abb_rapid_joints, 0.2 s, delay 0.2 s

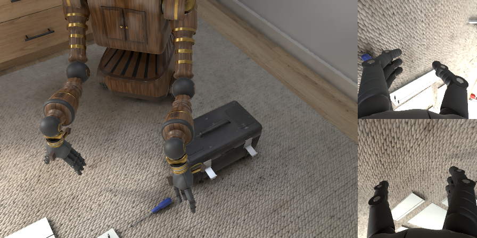R joints 42 -11 59 -8 -101 -84, 669 -128 177, 0 0 -100, 0 100 0, 126, tips 0 -75 145, 23 74 147, 0 74 147, -23 74 147. L joints 43 9 59 -9 -80 -153, 749 400 202, 33 31 -89, 77 46 44, 66, tips 0 43 145, 23 -41 147, 0 -41 147, -23 -41 147. Torso joints 90. Camera 1435 485 1416, -66 -12 -74, -20 98 1
T_ROB_R: MoveAbsJ [42.3,-11.2,58.8,-8.5,-101.4,-84.1], vmax, fine, tool0;
T_ROB_R: g_MoveTo 126.1;
T_ROB_R: Set_thumb [0.0,-75.3,145.1];
T_ROB_R: Set_index [23.0,73.6,146.7];
T_ROB_R: Set_middle [0.0,73.6,146.7];
T_ROB_R: Set_ring [-23.0,73.6,146.7];
T_ROB_L: MoveAbsJ [42.6,9.3,58.7,-9.3,-80.4,-152.9], vmax, fine, tool0;
T_ROB_L: g_MoveTo 66.1;
T_ROB_L: Set_thumb [0.0,42.6,144.7];
T_ROB_L: Set_index [23.0,-41.4,146.5];
T_ROB_L: Set_middle [0.0,-41.2,146.8];
T_ROB_L: Set_ring [-23.0,-41.2,146.8];
Set_torso [89.9];

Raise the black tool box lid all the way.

T_ROB_R: MoveAbsJ [42.3,-11.2,58.8,-8.6,-101.4,-84.1], vmax, fine, tool0;
T_ROB_L: MoveAbsJ [54.0,8.1,37.2,-4.7,-76.0,-154.4], vmax, fine, tool0;
T_ROB_L: g_MoveTo 66.0;
T_ROB_L: Set_thumb [0.0,42.8,144.6];
T_ROB_L: Set_index [23.0,-41.6,146.7];
T_ROB_L: Set_middle [0.0,-40.8,146.8];
T_ROB_L: Set_ring [-23.0,-40.8,146.8];
